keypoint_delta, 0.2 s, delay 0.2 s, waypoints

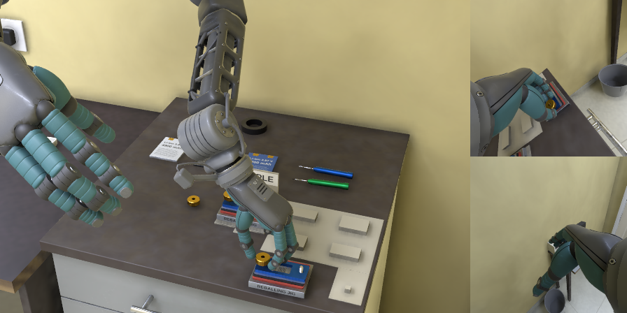R -112 305 485, 68 72 11, 25 -10 -96, 96, tips 15 -12 123, 21 106 124, 4 106 125, -13 107 122. L 41 700 819, -1 100 0, -89 -1 45, 26, tips 15 -27 125, 24 -68 125, 6 -68 126, -10 -40 66. Base. Camera 1547, 0 53 85, 100 1 0

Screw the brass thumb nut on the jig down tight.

R500500500 L500500500500501477501501521t500499500i500500500m500500500r500500499 B500499500
